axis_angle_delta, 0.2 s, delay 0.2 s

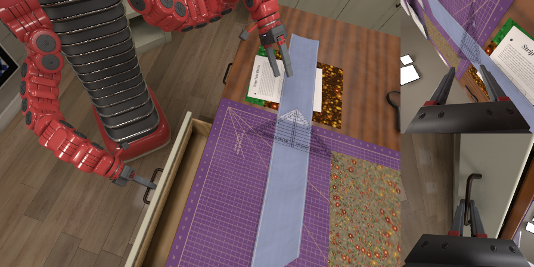R 670 -28 49, 53 54 -66, 46 46 75, 11. L 583 484 309, 78 9 -62, -62 13 -77, 60. Camera 867 -2 848, -35 25 -90, 46 89 7

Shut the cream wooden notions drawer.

right position: 4.4 4.3 0.7; rotation: 0.53 -0.80 -0.28 1.1; gripper: 0.0
left position: 0.0 0.0 0.0; rotation: 0.19 -0.66 -0.72 0.1
